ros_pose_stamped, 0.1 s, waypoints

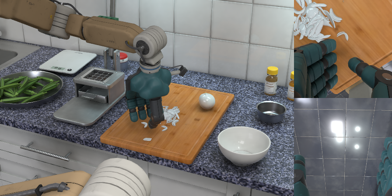R 662 -241 1108, 0 0 -100, 0 100 0, 156, tips 0 -96 181, 43 93 184, 14 93 184, -14 93 184, -43 93 184. L 333 559 988, -9 15 -99, 71 -68 -16, 23, tips 0 25 179, 43 -24 183, 14 -24 183, -14 -24 183, -43 -24 183. Camera 881 -605 1719, -38 80 -46, 91 42 -2
right_pose: {position: {x: 0.6618, y: -0.2411, z: 1.1075}, orientation: {x: 0.000, y: -1.000, z: 0.001, w: 0.001}}
right_gripper: {position: 0.1564}
right_thumb: {thumb_x: 0.0000, thumb_y: -0.0958, thumb_z: 0.1806}
right_index: {index_x: 0.0427, index_y: 0.0928, index_z: 0.1837}
right_middle: {middle_x: 0.0142, middle_y: 0.0928, middle_z: 0.1837}
right_ring: {ring_x: -0.0142, ring_y: 0.0928, ring_z: 0.1837}
right_little: {little_x: -0.0427, little_y: 0.0928, little_z: 0.1837}
left_pose: {position: {x: 0.3334, y: 0.5589, z: 0.9883}, orientation: {x: -0.917, y: -0.389, z: 0.011, w: 0.085}}
left_gripper: {position: 0.0226}
left_thumb: {thumb_x: 0.0000, thumb_y: 0.0247, thumb_z: 0.1792}
left_index: {index_x: 0.0427, index_y: -0.0237, index_z: 0.1832}
left_middle: {middle_x: 0.0142, middle_y: -0.0237, middle_z: 0.1832}
left_ring: {ring_x: -0.0142, ring_y: -0.0237, ring_z: 0.1832}
left_little: {little_x: -0.0427, little_y: -0.0237, little_z: 0.1832}

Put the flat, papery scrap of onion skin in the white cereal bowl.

right_pose: {position: {x: 0.6620, y: -0.2410, z: 1.1077}, orientation: {x: 0.001, y: -1.000, z: 0.001, w: 0.000}}
left_pose: {position: {x: 0.3346, y: 0.5547, z: 0.9901}, orientation: {x: -0.900, y: -0.429, z: 0.012, w: 0.076}}
left_gripper: {position: 0.0250}
left_thumb: {thumb_x: 0.0000, thumb_y: 0.0256, thumb_z: 0.1799}
left_index: {index_x: 0.0427, index_y: -0.0238, index_z: 0.1828}
left_middle: {middle_x: 0.0142, middle_y: -0.0238, middle_z: 0.1828}
left_ring: {ring_x: -0.0142, ring_y: -0.0238, ring_z: 0.1828}
left_little: {little_x: -0.0427, little_y: -0.0238, little_z: 0.1828}
